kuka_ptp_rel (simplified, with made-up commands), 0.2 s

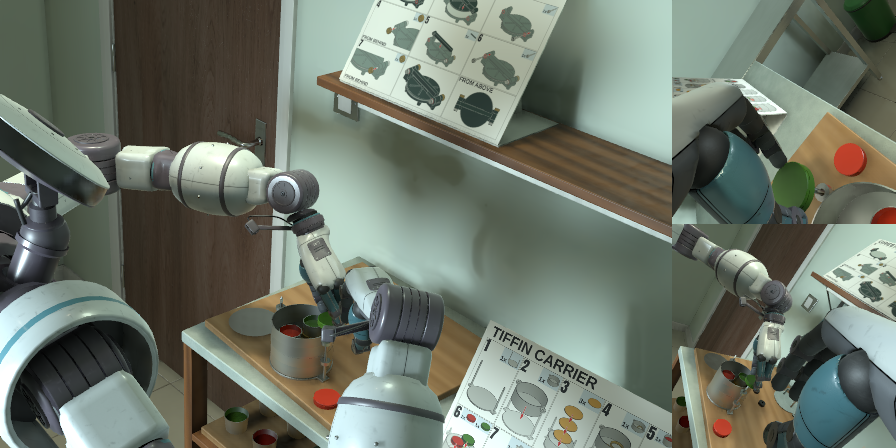R joints 41 60 23 131 108 -78 -13, 494 -290 1224, 22 37 -90, 47 77 43, 33, tips 22 31 153, 34 84 154, 9 85 154. L joints 107 41 -80 105 101 -57 -48, 688 -8 1026, 25 -8 -96, 22 97 -3, 30, tips 21 -22 153, 22 -90 155, 9 -55 83. Torso joints 457. Base. Camera -379 -1217 2075, 58 66 -47, 77 -63 7

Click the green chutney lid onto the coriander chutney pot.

R: PTP_REL {A1 0.24, A2 0.14, A3 -0.08, A4 -0.01, A5 0.08, A6 0.05, A7 0.10}
R: GRIP(33.1)
L: PTP_REL {A1 0.21, A2 4.37, A3 -0.76, A4 0.88, A5 -2.22, A6 2.15, A7 4.05}
L: GRIP(14.6)
SET_torso({t1 -1.0})
